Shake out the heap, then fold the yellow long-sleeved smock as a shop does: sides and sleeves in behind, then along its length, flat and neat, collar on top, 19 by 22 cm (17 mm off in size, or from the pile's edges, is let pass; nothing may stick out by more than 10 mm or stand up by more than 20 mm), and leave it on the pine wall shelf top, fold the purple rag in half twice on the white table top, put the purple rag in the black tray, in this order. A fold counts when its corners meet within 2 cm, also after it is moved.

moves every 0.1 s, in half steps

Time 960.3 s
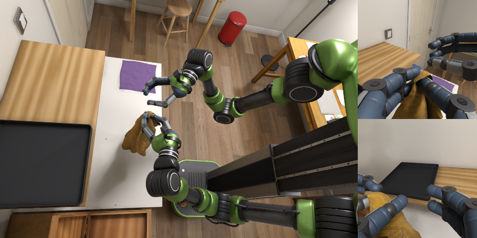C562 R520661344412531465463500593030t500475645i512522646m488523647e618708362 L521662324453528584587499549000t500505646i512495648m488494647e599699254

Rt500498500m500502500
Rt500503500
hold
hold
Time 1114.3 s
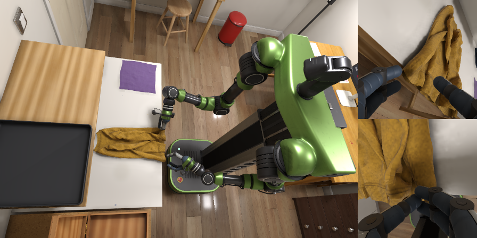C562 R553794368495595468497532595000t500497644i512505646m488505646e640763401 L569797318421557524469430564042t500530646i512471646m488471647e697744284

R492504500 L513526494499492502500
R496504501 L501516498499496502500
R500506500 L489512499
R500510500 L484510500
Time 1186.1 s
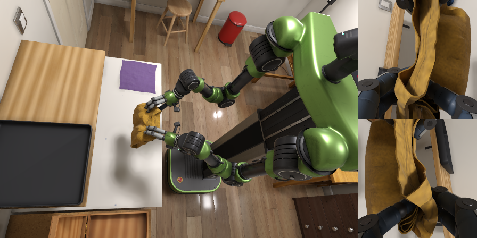C562 R527721361417535456461408501001t500493643i512510646m488512646e635737400 L528722334414535537538592503001t500507643i512490646m488487646e637737292

R502446499e500446500 L502444499e500446500
R502444499e500446500 L502444499e500446500
R502444499e500446500 L504444499e500446500
R502444499e500446500 L502444499e500446500
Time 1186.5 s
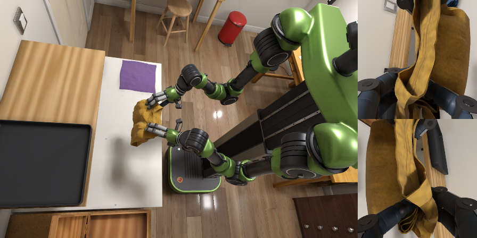C562 R527712361417535456461408501001t500493643i512510646m488512646e635728400 L527713334414535537538592503001t500507643i512490646m488487646e636728292

R502446501e502446499 L502446499e502446499
R502444501e500446500 L502444499e500446500
R504446501e500446500 L504446499e502446499
R504444499e500446500 L504446501e500446500
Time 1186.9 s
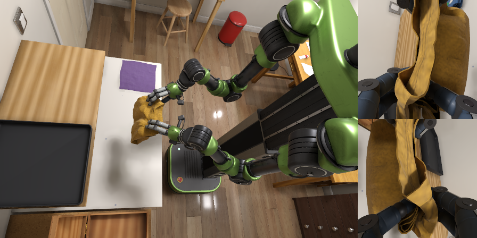C562 R527704361417535456461408501001t500493643i512510646m488512646e635719400 L527704333414535537538592503001t500507643i512490646m488487646e637719292

R504446499e500446500 L502446501e502446499
R502452499e504446501 L502452501e504446499
R502462499e509448502 L502460499e508450498
R502474499e507464502 L504474499e508464498
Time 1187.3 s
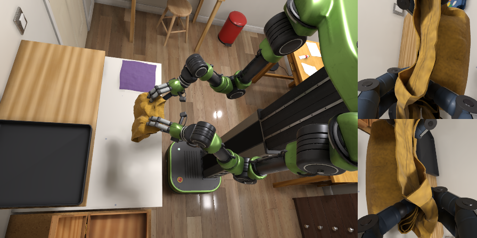C562 R527696361417535456461408501001t500493643i512510646m488512646e636710401 L527696334414535538538592503001t500507643i512490646m488487646e637710292

hold
hold
hold
hold
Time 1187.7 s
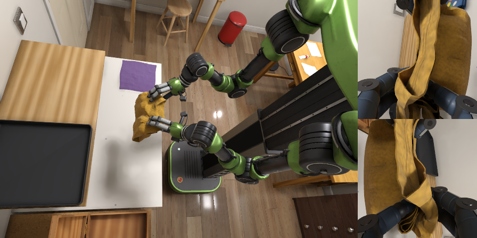C562 R527695361417535456461408501001t500493643i512510646m488512646e636708401 L528696333414535537539592503001t500507643i512490646m488487646e638708291

hold
hold
hold
B501499500
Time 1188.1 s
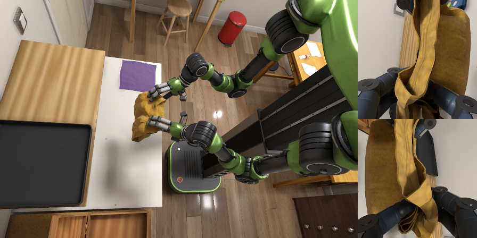C562 R527695361417535456461408501001t500493643i512510646m488512646e636708401 L528695334414535537538592503001t500507643i512490646m488487646e638708291

B504492500
B509479500
L498500507500502500500 B515465500
B520455500
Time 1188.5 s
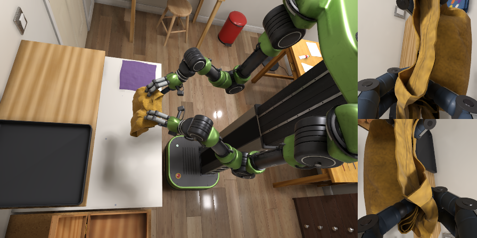C562 R522695370417535456461408501001t500493643i512510646m488512646e632708409 L523695342414534538538592504001t500507643i512490646m488487646e634708300

B523449500
B523448500
L501498498 B522451499
B518459499
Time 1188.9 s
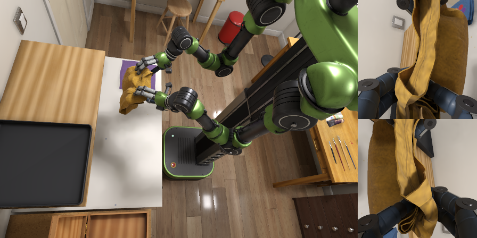C562 R510696396417535456461408502001t500493643i512510646m488512646e622708431 L511696368414535538539592503001t500507643i512490646m488487646e623708322

B513470500
B507484501
hold
hold
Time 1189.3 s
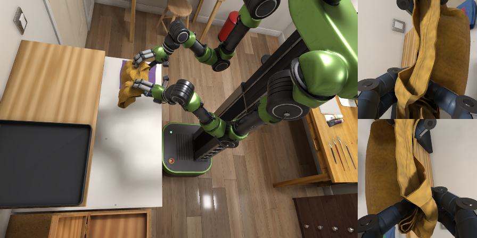C562 R508695400417534456461408501001t500493643i512510646m488512646e618708440 L509695373414535538539592503001t500507643i512490646m488487646e620708330

hold
hold
hold
hold
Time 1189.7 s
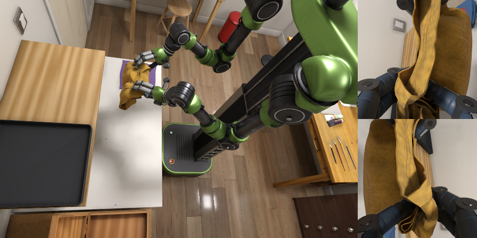C562 R508695399417535456461408501001t500493643i512510646m488512646e618708439 L509695372414534538539592503001t500507643i512490646m488487646e619708330

hold
hold
hold
hold
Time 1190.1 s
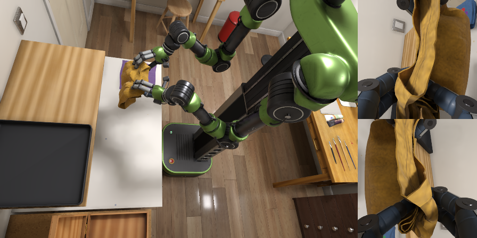C562 R508695400417535456461408501001t500493643i512510646m488512646e618708439 L509695372414534538538592503001t500507643i512490646m488487646e619708330

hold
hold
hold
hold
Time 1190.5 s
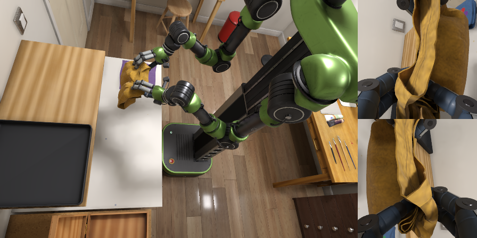C562 R508695400417535456461408501001t500493643i512510646m488512646e618708439 L509695372414534538539592503001t500507643i512490646m488487646e619708330

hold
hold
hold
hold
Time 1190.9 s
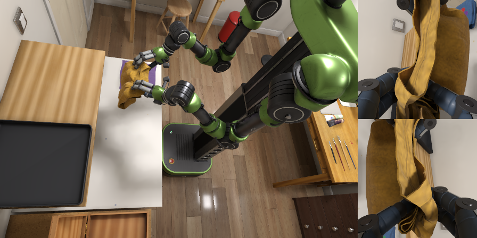C562 R508695399417535456461408501001t500493643i512510646m488512646e618708439 L509695372414534538538592503001t500507643i512490646m488487646e619708330

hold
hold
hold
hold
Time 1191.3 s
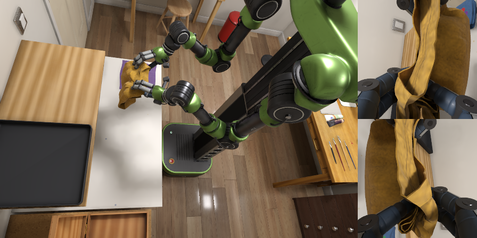C562 R508695400417535456461408501001t500493643i512510646m488512646e618708439 L509695372414534538539592503001t500507643i512490646m488487646e619708330

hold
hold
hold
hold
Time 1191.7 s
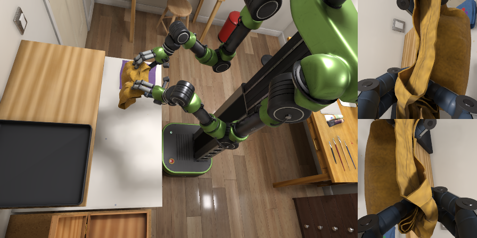C562 R508695400417535456461408501001t500493643i512510646m488512646e618708439 L509695372414534538538592503001t500507643i512490646m488487646e619708330

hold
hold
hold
R502494499 L502494499
R500488500501500502500 L500488500501500502500
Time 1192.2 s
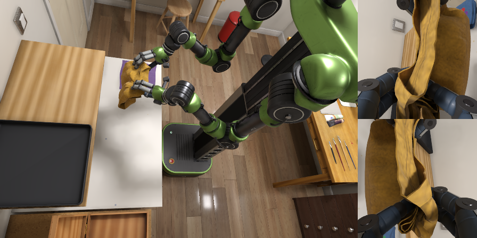C562 R508695400417535456461408501001t500493643i512510646m488512646e618708439 L509695372414534538539592503001t500507643i512490646m488487646e619708330

R498476499499500504500 L498476499501500504500
R492464500500500506500 L494464500500500506500
R485452500500498508500 L485452500500502506500
R479444500500498508500 L479444500500502508500
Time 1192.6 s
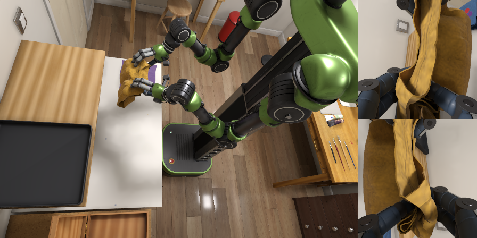C562 R507690399416532456464407501001t500493643i512510646m488512646e615708439 L508690372414532539536593503001t500507643i512490646m488487646e616707331

R473448499500498508500 L473446499501502510500
R466454499498500509500 L468454498501500510500
R463464500500500508500 L462464498
R458470499 L456470498499500504500
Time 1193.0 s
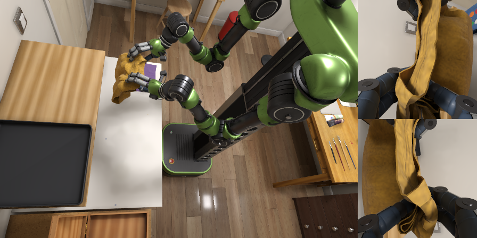C562 R501682399415528455468405501001t500493643i512510646m488512646e607707437 L502682372412528539532595503001t500507643i512490646m488487646e609707333

R450476499 L449476497
R442478500499500502500 L443480497501500502500
R435482497 L437482497501500502500
R433484498499500502500 L433484498
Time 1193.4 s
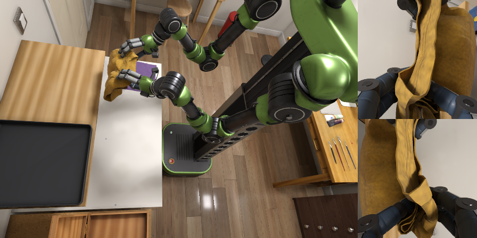C562 R492679399415527455469405501001t500493643i512510646m488512646e597705436 L493679372412527539531595503001t500507643i512490646m488487646e599705335

R432488496 L431486498
R433490498501500502500 L433490498501500502500
R435492497 L435492497
R437494499 L437494497
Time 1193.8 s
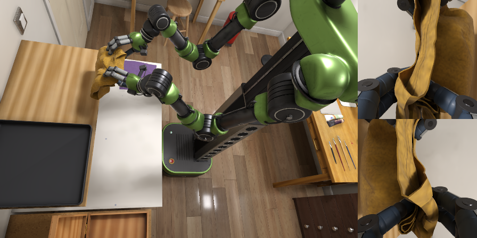C562 R480677399415526455470405501001t500493643i512510646m488512646e587702434 L481678371412527539530595503001t500507643i512490646m488487646e590702336

R437496499 L437496497
R437498499 L437498497
R437500499 L437498497
R437500497 L437500497
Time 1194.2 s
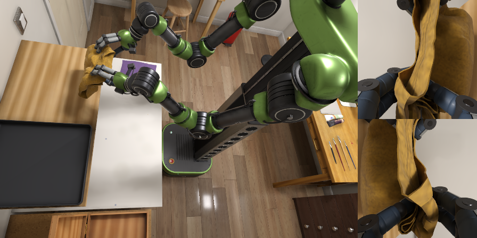C562 R469677398415526455470405501001t500493643i512510646m488512646e579699434 L470677371412526539530595503001t500507643i512490646m488487646e582698336

R437498497 L437500497
R435498497500500500500 L437500497
R435500499 L437498499500500500500
R437500499 L437500499
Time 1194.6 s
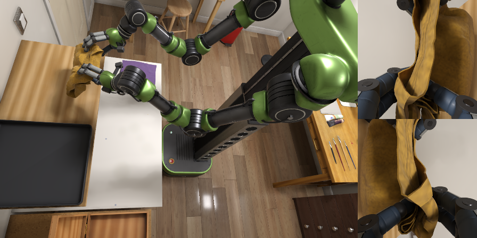C562 R458678398415526455470405501001t500493643i512510646m488512646e571694433 L459678370412526539530595503001t500507643i512490646m488487646e574694337

R437500499499500498500 L437500499
R437500499 L437500499499500498500
R439500498 L439500498
R439502498 L439502496t500490496i500510496m500511496
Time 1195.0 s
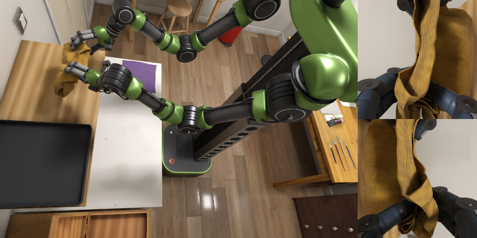C562 R447678398415527455469405501001t500493643i512510646m488512646e563689433 L448678370412527540531595503001t500507643i512490646m488487646e566689337

R439502498501502498500t500510496i500490496m500489496 L439502496499500498500t500492496i500509496m500510496
R439504498501502496500t500509496i500491496m500490496 L439504496t500491496i500510496m500512496
R435512499500502494500t500510496i500490496m500489496 L435510497501498496500t500492497i500509496m500511496
R433520498500502494500i500491496m500490496 L433520498500498494500t500489495i500512495m500513495
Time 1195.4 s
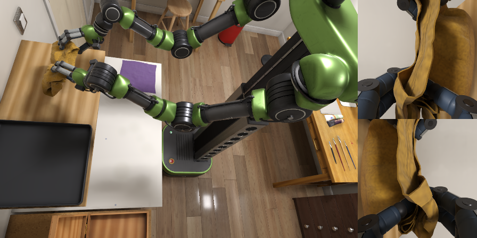C562 R436679397415529455467406501001t500493643i512510646m488512646e556683432 L437679370413529539532595503001t500507643i512489646m488488647e558682337

R437526499500502494500t500511495i500490495m500489495 L437528497500498492500t500490495i500511495
R446532498502502491500t500514493i500488494m500487494 L446532498499498490500t500489495i500512495
R465534499501502489500t500516491i500485493m500484493 L465534499499498490500t500486493i500514494m500515493
R485536500501502487500t500519490i500483493m500482492 L487534499501498487500t500483491i500516492m500517492
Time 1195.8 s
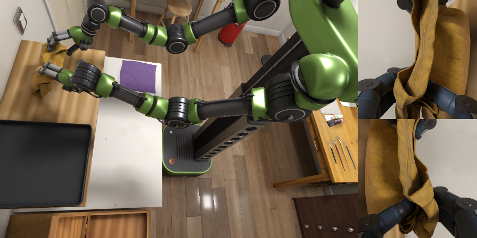C562 R426685397417533456462407501001t500493643i512510646m488511646e549675431 L426685370414533539537593503001t500506643i512490646m488488647e551675338

R515536500500502485500t500521488i500481491m500480490 L515536500500498485500t500484492i500516493
R537538500500502485500t500516492i500486494m500484493 L535538501500498484500t500490495i500511495m500512495
R552540500502502483500t500510495i500490496m500489495 L552542502500496484500t500492497i500509496m500510496
R556544501501504481500t500509496i500492496m500490496 L558544500499496482500
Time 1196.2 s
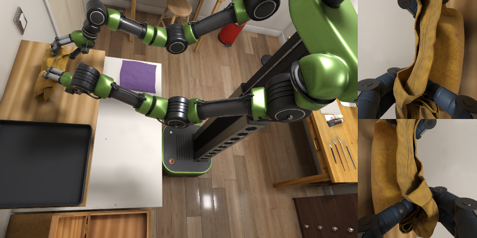C562 R429692397419540457455411502000t500493643i512510646m488511646e550677431 L430692370417541537545589504001t500507643i512490646m488488647e552676338

R554544502503504481500 L554544502501496481500
R550548501502504479500 L548546501500496479500t500491496
R544546500502504479500 L544548502500496477500
R542550501502504479500i500491497 L542550501498496478500
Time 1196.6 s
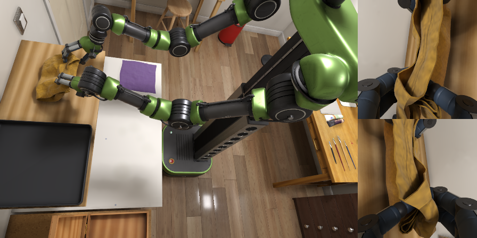C562 R437700397423550460445417502001t500493643i512510646m488511646e553680431 L438700370421550535555583505001t500507643i512490646m488488647e556680338

R540550501502504479500 L540550501498496478500
R537550500502504479500 L538550502498496478500
R533546499503504481500 L534544501499496480500
R527538499503504482500 L527538501498496484500
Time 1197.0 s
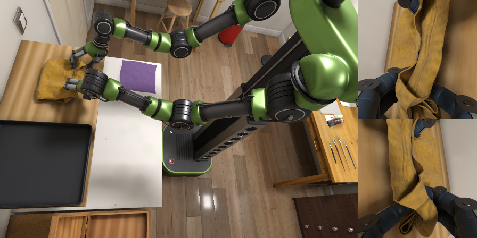C562 R443708397429559462435424502001t500492643i512510646m488511646e555682431 L444708370427560533565576506001t500507643i512490646m488488647e557681339

R519528501503504487500 L519528501499496488500
R513518501502502491500 L513520501500498492500
hold
L506502498499500498500
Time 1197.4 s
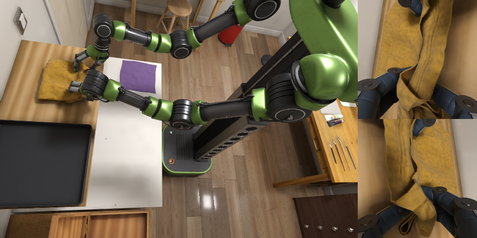C562 R445713398432564464431428502001t500492643i512510646m488511646e555682430 L446713370430564532569572507001t500507643i512490646m488488647e558682339

L504498499
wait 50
R504500499 L504500499
R504502499 L504502499
R504504499 L504504499
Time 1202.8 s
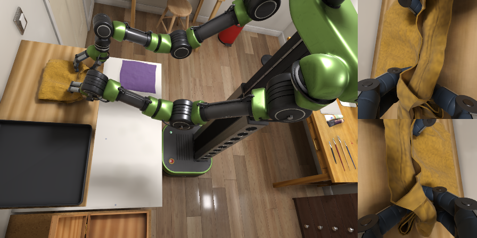C562 R446713398432564464431428502001t500492643i512510646m488511646e555682430 L447713370430564531569572506001t500507643i512490646m488488647e558682339

R504504499 L504504501
R504506501 L504506501
R504506501 L504506501
L504506499
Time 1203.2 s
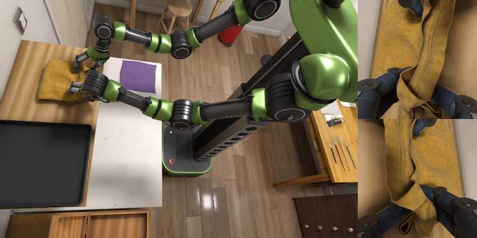C562 R446714397432564464430428502001t500492643i512510646m488511646e556683430 L447714370430564531569572506001t500507643i512490646m488488647e558682339

R502502499
L502502499
R502500499
hold
